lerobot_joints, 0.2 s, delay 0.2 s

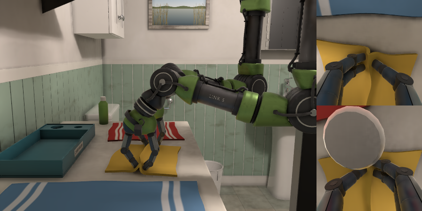R joints -29 -6 111 -23 -72 -143, 448 -62 20, 0 0 -100, -99 11 0, 6, tips 0 -12 145, 12 12 146, -12 12 147. L joints -16 -7 112 -7 -66 -169, 470 126 20, 0 0 -100, 100 -9 0, 8, tips 0 12 146, 12 -13 147, -12 -14 147. Torso joints 698. Base. Camera 416 910 318, 1 -99 -17, -100 -1 0
{"right_j1.pos": -29.3, "right_j2.pos": -5.8, "right_j3.pos": 110.5, "right_j4.pos": -23.3, "right_j5.pos": -71.8, "right_j6.pos": -143.4, "right_grip.pos": 5, "right_thumb_x.pos": 0.0, "right_thumb_y.pos": -11.7, "right_thumb_z.pos": 145.3, "right_index_x.pos": 11.5, "right_index_y.pos": 11.6, "right_index_z.pos": 146.0, "right_middle_x.pos": -11.5, "right_middle_y.pos": 11.6, "right_middle_z.pos": 146.7, "left_j1.pos": -15.6, "left_j2.pos": -7.1, "left_j3.pos": 111.8, "left_j4.pos": -7.5, "left_j5.pos": -65.5, "left_j6.pos": -168.9, "left_grip.pos": 7, "left_thumb_x.pos": 0.0, "left_thumb_y.pos": 11.9, "left_thumb_z.pos": 145.6, "left_index_x.pos": 11.5, "left_index_y.pos": -13.2, "left_index_z.pos": 147.1, "left_middle_x.pos": -11.5, "left_middle_y.pos": -13.7, "left_middle_z.pos": 146.6, "t1.pos": 697.9, "forward.pos": 0.0, "left.pos": 0.0, "turn_left.pos": 0.0}

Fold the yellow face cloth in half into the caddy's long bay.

{"right_j1.pos": -29.2, "right_j2.pos": -5.8, "right_j3.pos": 110.2, "right_j4.pos": -23.3, "right_j5.pos": -71.7, "right_j6.pos": -143.3, "right_grip.pos": 0, "right_thumb_x.pos": 0.0, "right_thumb_y.pos": 3.5, "right_thumb_z.pos": 138.2, "right_index_x.pos": 11.5, "right_index_y.pos": 2.4, "right_index_z.pos": 141.7, "right_middle_x.pos": -11.5, "right_middle_y.pos": 0.3, "right_middle_z.pos": 141.8, "left_j1.pos": -15.5, "left_j2.pos": -7.2, "left_j3.pos": 111.6, "left_j4.pos": -7.4, "left_j5.pos": -65.3, "left_j6.pos": -168.9, "left_grip.pos": 0, "left_thumb_x.pos": 0.0, "left_thumb_y.pos": -6.2, "left_thumb_z.pos": 137.2, "left_index_x.pos": 11.5, "left_index_y.pos": 1.4, "left_index_z.pos": 140.8, "left_middle_x.pos": -11.5, "left_middle_y.pos": 0.1, "left_middle_z.pos": 141.5, "t1.pos": 697.5, "forward.pos": -0.1, "left.pos": -0.2, "turn_left.pos": 0.0}
